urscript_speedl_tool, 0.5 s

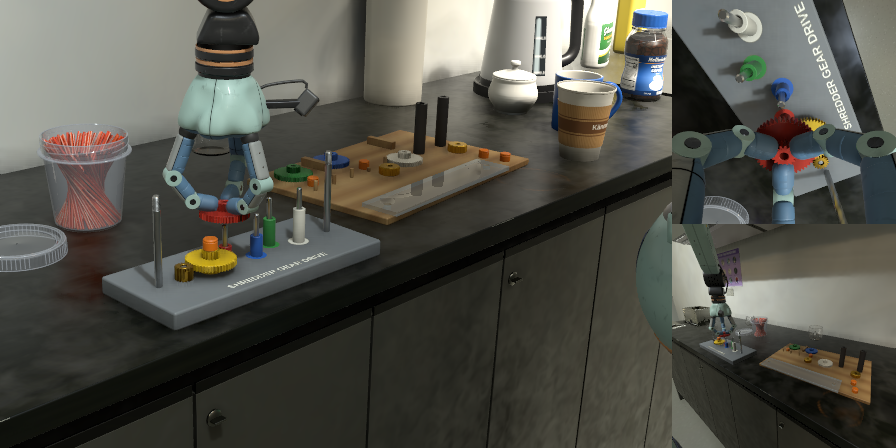R -109 371 1052, -1 100 0, -20 0 -98, 12, tips 0 -14 132, 13 7 132, -12 6 132. Base. Camera 447, 1 34 94, 100 -3 0

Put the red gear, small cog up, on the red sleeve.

speedl(in_tool([0.000, 0.000, 0.025, 0.00, 0.00, 0.00]), a=5)
rq_move(255)
set_thumb([0.000, 0.000, 0.000])
set_index([0.000, 0.000, 0.000])
set_middle([0.000, 0.000, 0.000])
set_base([0.000, 0.000, 0.000])
